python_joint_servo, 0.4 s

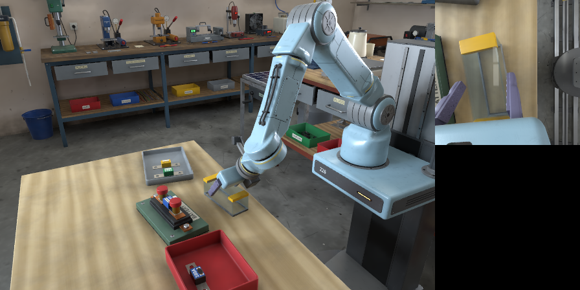R joints -5 42 12 110 -80 63 -53, 552 -4 901, 10 -61 -79, -99 -16 0, 72. Torso joints 527. Base. Camera 946 729 1399, -38 -82 -42, -90 43 -2
arm.servo_j([-0.080, 0.733, 0.212, 1.919, -1.392, 1.107, -0.917])
arm.gripper.move(0.072)
torso.move(0.527)
base.move(0.000, 0.000, 0.000)

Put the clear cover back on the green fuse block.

arm.servo_j([-0.083, 0.753, 0.207, 1.905, -1.398, 1.101, -0.907])
